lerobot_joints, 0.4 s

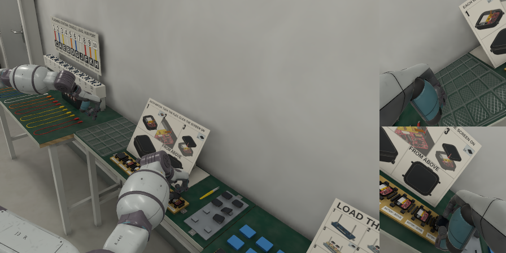R joints 108 57 -78 109 53 -65 44, 793 -242 46, 2 -6 -100, 98 20 1, 14, tips 25 33 133, 26 81 135, 8 54 85. L joints 96 82 -59 123 58 -71 56, 668 431 117, 0 0 -100, -98 -21 0, 0, tips 30 -54 100, 26 -60 154, 8 -54 93. Torso joints 290. Base. Camera 302 -979 868, 51 71 -49, 83 -55 8
{"right_j1.pos": 108.2, "right_j2.pos": 57.2, "right_j3.pos": -77.6, "right_j4.pos": 109.3, "right_j5.pos": 52.6, "right_j6.pos": -64.9, "right_j7.pos": 44.5, "right_grip.pos": 12, "right_thumb_x.pos": 24.5, "right_thumb_y.pos": 33.1, "right_thumb_z.pos": 133.2, "right_index_x.pos": 26.2, "right_index_y.pos": 81.4, "right_index_z.pos": 135.3, "right_middle_x.pos": 8.4, "right_middle_y.pos": 54.5, "right_middle_z.pos": 84.6, "left_j1.pos": 96.0, "left_j2.pos": 82.4, "left_j3.pos": -59.2, "left_j4.pos": 123.0, "left_j5.pos": 57.7, "left_j6.pos": -70.7, "left_j7.pos": 55.8, "left_grip.pos": 0, "left_thumb_x.pos": 29.7, "left_thumb_y.pos": -54.2, "left_thumb_z.pos": 99.9, "left_index_x.pos": 25.8, "left_index_y.pos": -59.5, "left_index_z.pos": 153.6, "left_middle_x.pos": 8.2, "left_middle_y.pos": -54.0, "left_middle_z.pos": 93.4, "t1.pos": 290.2, "forward.pos": 0.0, "left.pos": 0.0, "turn_left.pos": 0.0}

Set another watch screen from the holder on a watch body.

{"right_j1.pos": 109.0, "right_j2.pos": 49.1, "right_j3.pos": -78.8, "right_j4.pos": 112.4, "right_j5.pos": 48.3, "right_j6.pos": -71.6, "right_j7.pos": 53.9, "right_grip.pos": 9, "right_thumb_x.pos": 24.4, "right_thumb_y.pos": 34.4, "right_thumb_z.pos": 132.1, "right_index_x.pos": 26.3, "right_index_y.pos": 78.1, "right_index_z.pos": 134.1, "right_middle_x.pos": 8.4, "right_middle_y.pos": 54.5, "right_middle_z.pos": 84.9, "left_j1.pos": 96.0, "left_j2.pos": 82.4, "left_j3.pos": -59.2, "left_j4.pos": 123.0, "left_j5.pos": 57.8, "left_j6.pos": -70.6, "left_j7.pos": 55.8, "left_grip.pos": 0, "left_thumb_x.pos": 29.9, "left_thumb_y.pos": -54.6, "left_thumb_z.pos": 100.1, "left_index_x.pos": 26.4, "left_index_y.pos": -59.3, "left_index_z.pos": 153.6, "left_middle_x.pos": 8.1, "left_middle_y.pos": -53.8, "left_middle_z.pos": 93.0, "t1.pos": 289.8, "forward.pos": 0.0, "left.pos": 0.0, "turn_left.pos": 0.0}
